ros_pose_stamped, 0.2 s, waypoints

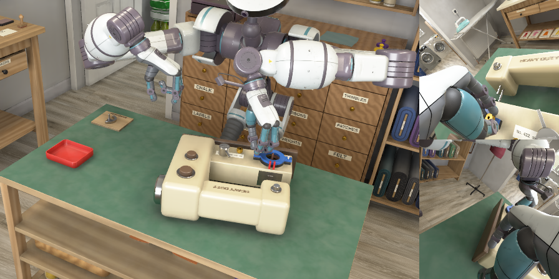R 691 -92 212, 0 0 -100, -27 96 0, 26, tips 21 26 153, 22 90 154, 9 54 93. L 700 235 143, 1 2 -100, -50 -86 -2, 7, tips 23 -41 153, 34 -68 154, 9 -70 154. Base. Camera 1873 537 874, -80 -31 -52, -41 91 8
right_pose: {position: {x: 0.6906, y: -0.0917, z: 0.2123}, orientation: {x: -0.136, y: 0.991, z: 0.000, w: 0.002}}
right_gripper: {position: 0.0260}
right_thumb: {thumb_x: 0.0214, thumb_y: 0.0259, thumb_z: 0.1529}
right_index: {index_x: 0.0221, index_y: 0.0903, index_z: 0.1544}
right_middle: {middle_x: 0.0086, middle_y: 0.0543, middle_z: 0.0930}
left_pose: {position: {x: 0.6998, y: 0.2353, z: 0.1429}, orientation: {x: -0.965, y: 0.261, z: -0.001, w: 0.010}}
left_gripper: {position: 0.0073}
left_thumb: {thumb_x: 0.0227, thumb_y: -0.0412, thumb_z: 0.1531}
left_index: {index_x: 0.0342, index_y: -0.0677, index_z: 0.1543}
left_middle: {middle_x: 0.0086, middle_y: -0.0703, middle_z: 0.1537}
base: {forward: 0.0000, left: 0.0000, turn_left: 0.000}

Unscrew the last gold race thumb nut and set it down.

right_pose: {position: {x: 0.6903, y: -0.0909, z: 0.2125}, orientation: {x: -0.131, y: 0.991, z: -0.003, w: 0.003}}
right_gripper: {position: 0.0264}
right_thumb: {thumb_x: 0.0214, thumb_y: 0.0257, thumb_z: 0.1529}
right_index: {index_x: 0.0218, index_y: 0.0896, index_z: 0.1545}
right_middle: {middle_x: 0.0085, middle_y: 0.0543, middle_z: 0.0938}
left_pose: {position: {x: 0.6993, y: 0.2368, z: 0.1436}, orientation: {x: -0.965, y: 0.263, z: 0.000, w: 0.009}}
left_gripper: {position: 0.0000}
left_thumb: {thumb_x: 0.0227, thumb_y: -0.0522, thumb_z: 0.1502}
left_index: {index_x: 0.0321, index_y: -0.0619, index_z: 0.1522}
left_middle: {middle_x: 0.0085, middle_y: -0.0668, middle_z: 0.1518}
base: {forward: 0.0000, left: -0.0001, turn_left: 0.000}
